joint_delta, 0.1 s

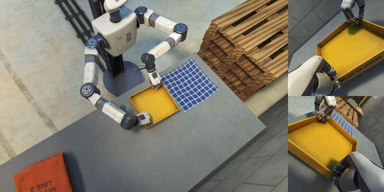R joints 86 43 -73 56 114 -84 -66, 650 -297 874, 0 0 -100, 20 98 0, 0, tips 15 39 124, 20 52 125, 5 52 125, -13 52 121, -28 51 110. L joints 97 13 -90 105 60 -84 83, 515 -74 877, 0 -1 -100, -98 18 0, 0, tips 14 -38 125, 20 -51 126, 5 -52 124, -13 -53 122, -28 -53 109. Torso joints 530. Base. Camera 881 -526 2006, -28 29 -91, 68 73 2

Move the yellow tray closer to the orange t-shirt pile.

R494502501479505485463501t504532484i500485493m499491496r501496498l503496498 L500457490481495483544500t507463480i499517492m500506497r501505499l502504499 B500500500
